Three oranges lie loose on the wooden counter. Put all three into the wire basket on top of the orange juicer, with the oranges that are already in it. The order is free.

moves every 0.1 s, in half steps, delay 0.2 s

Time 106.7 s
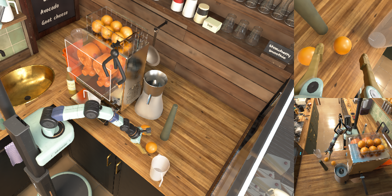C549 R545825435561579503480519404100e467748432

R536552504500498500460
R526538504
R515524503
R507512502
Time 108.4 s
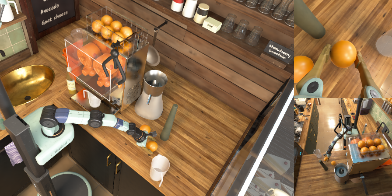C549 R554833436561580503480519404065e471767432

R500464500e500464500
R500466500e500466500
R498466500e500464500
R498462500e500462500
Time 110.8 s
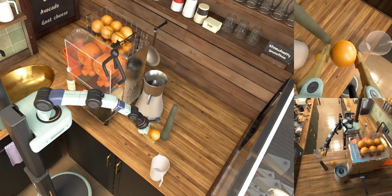C549 R549794432555583502479516404065e471725430

R435408470497502515500
R433408477497502513500
R432410482497502511500
R428412484497502511500
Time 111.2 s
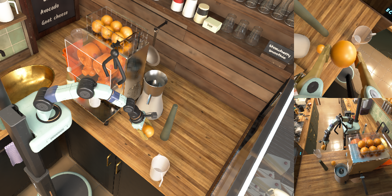C549 R537775425547588499476512404065e464705427

R427414487497502511500
R426414491494500510500
R424414494496500509500
R423414498496500507500
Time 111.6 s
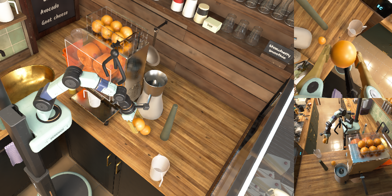C549 R523757422541591497474508404065e451690427

R422416502498500507500
R424416508497498505500
R426416516497496505500
R425418522499494504500
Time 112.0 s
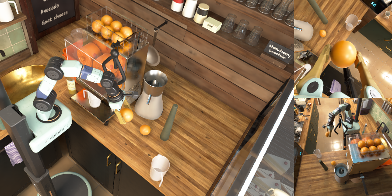C549 R507739422538592494474505403065e436681428

R425418529501492504500
R426420534501490504500
R428422542502486501500
R431424548504484501500
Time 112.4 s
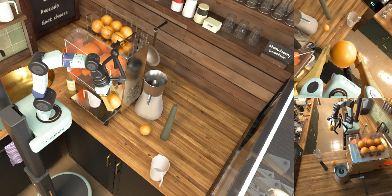C549 R491721427537593495479503402065e421678429

R433426553504482501500
R432430560506478501500
R434436567508474498500
R435440571507472496500
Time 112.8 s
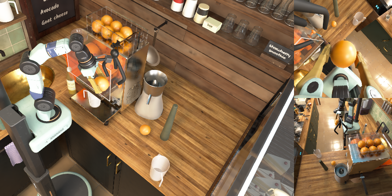C549 R477706437537593502491505401065e413678429

R439448579507470494500
R444454584509468494500
R454462589508466492500
R465468593509466487500
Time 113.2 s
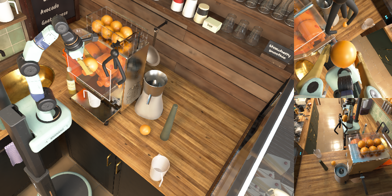C549 R463694452540591513511509401065e411678426

R481472599510468483500e524504521
R496472604511470479500e523504534
R517474605510474473500e521504542
R539476602509478469500
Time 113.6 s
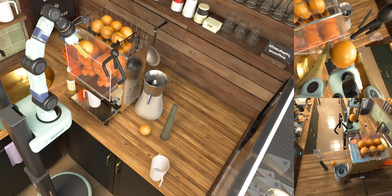C549 R457687472544585528535512407065e416678428

R560478596506482466500
R575478589504484464500
R584482583501486463500
R590484575501490463500
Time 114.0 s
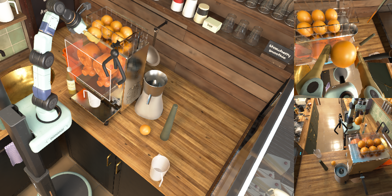C549 R466683492557573538550506414065e420679438

R595488570501490463500
R596492565501492463500
R588496557502492467500
R576500549501494471500
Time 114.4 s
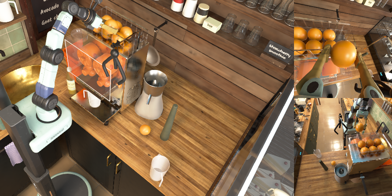C549 R485681507570557543557492418065e427683449

R560502537501494477500
R543504526500496484500
R524502515
R508498506501500496500
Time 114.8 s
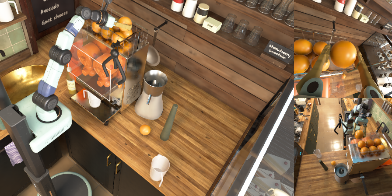C549 R500682517577544547558482421065e433688455

hold
hold
R497520497496500507500
R499542496491500514500
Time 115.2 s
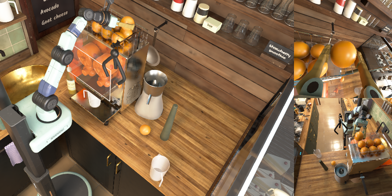C549 R502682518578542547558480421065e434690457

R500556498488500519500
R497558497486500520500
R495546497490500517500
R495534495493500512513
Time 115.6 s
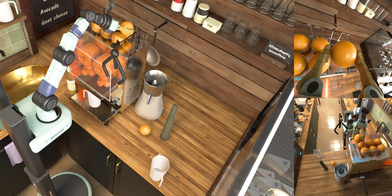C549 R501691518573552544560481422065e436691458

R495518495496500507500
hold
hold
hold
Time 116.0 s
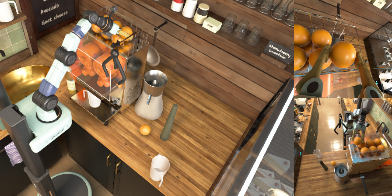C549 R501697517569560541561482423076e437692459

hold
hold
R494482491501500498500
R485460479505502497500
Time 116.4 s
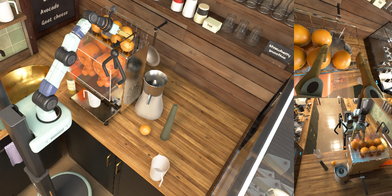C549 R501697517569560541561482423078e437693460

R468446462510506500500
R451444452514508507500
R430456451515510519500
R413474455515512527522
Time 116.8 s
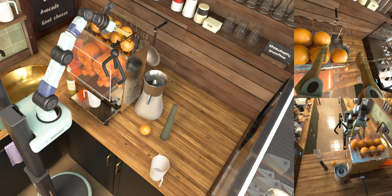C549 R496689512570557542559486421078e434689456

R402492460512512534500
R398504461509510537500
R402512454505508538500
R408518444501510539500
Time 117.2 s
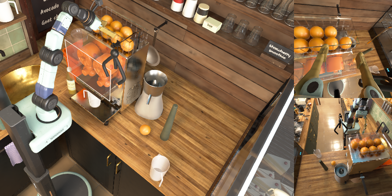C549 R478683503562566543553506416078e426683448

R423524428497512538500
R442526413492514537500
R468526401490518533500
R488524392486522528500
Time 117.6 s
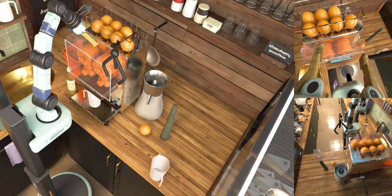C549 R460687490546579540544519412100e420679438

R506524387485524522500
R516524387486526518500
R523528391485528516500
R530534396485530514500
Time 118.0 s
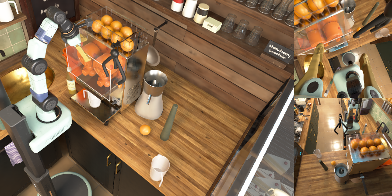C549 R458691468536589527526518405100e416678429

R540548404484530512500
R547558414485530508500
R554568425485526506500
R556576433487522505500
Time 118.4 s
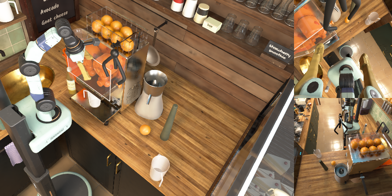C549 R465700447532594512504511401100e412679427

R556582441488520503500
R555584447490518500500
R556588458493514498500
R557592465495510495500
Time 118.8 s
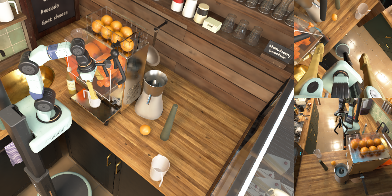C549 R476716434529596500488504401100e412679429

R557594474496506493500
R559594481498504490500
R561594489500502490500
R563594497500500490500
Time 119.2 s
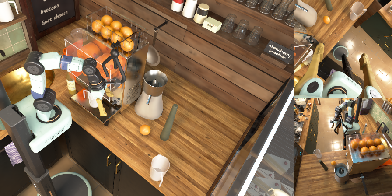C549 R488735427532595496482501402100e417678429

R563592505501498487500
R563592514503496485500
R562592518503496485500
R559592523503494485500
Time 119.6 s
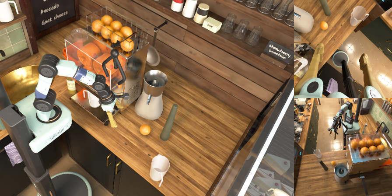C549 R501755427538592496483503402100e429680429

R558592527504494485500
R559592531506494482500
R558590537507492480500
R554588545507490480500
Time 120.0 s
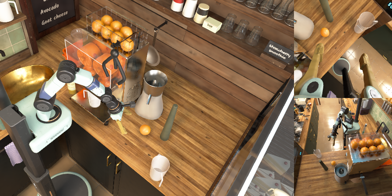C549 R513774432547588500487507401100e445687430

R552586553509490479500
R552582560509490477500
R548574571511490477500
R545566575511490477500
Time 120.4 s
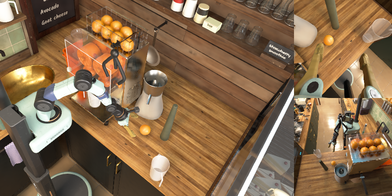C549 R525792442559581508495514401100e460700433

R539552577511490479500
R531538575510492481500
R521524563507494486500
R515514546506494490500
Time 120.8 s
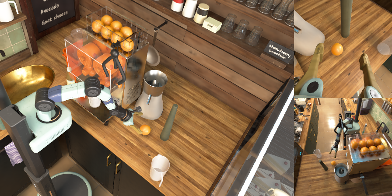C549 R534804457569570518504521402100e468717440

R508506525
R502502510501498498500
hold
hold
